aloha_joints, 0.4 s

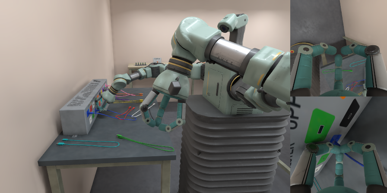R joints 87 40 -96 77 -135 61 32, 720 -290 55, 62 -1 -78, -78 0 -62, 0, tips 0 -2 131, 7 6 131, -7 6 131. L joints 131 73 -101 119 -129 124 21, 415 409 271, 36 13 -92, 87 32 38, 12, tips 0 14 132, 12 -7 132, -12 -7 133. Torso joints 277. Base. Camera 459 829 487, -4 -95 -30, -100 4 -2
[2.289, 1.275, -1.759, 2.080, -2.255, 2.166, 0.363, 0.09, 0.000, 0.014, 0.132, 0.012, -0.007, 0.132, -0.012, -0.007, 0.133, 1.511, 0.700, -1.680, 1.337, -2.364, 1.072, 0.553, 0.00, 0.000, -0.002, 0.131, 0.007, 0.006, 0.131, -0.007, 0.006, 0.131, 0.277, 0.000, 0.000, 0.000]

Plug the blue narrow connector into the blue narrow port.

[2.289, 1.274, -1.759, 2.079, -2.255, 2.166, 0.363, 0.09, 0.000, 0.014, 0.133, 0.012, -0.007, 0.133, -0.012, -0.007, 0.133, 1.502, 0.713, -1.680, 1.369, -2.393, 1.067, 0.581, 0.12, 0.000, 0.012, 0.118, -0.017, -0.010, 0.108, 0.017, -0.010, 0.108, 0.277, 0.001, 0.000, 0.001]
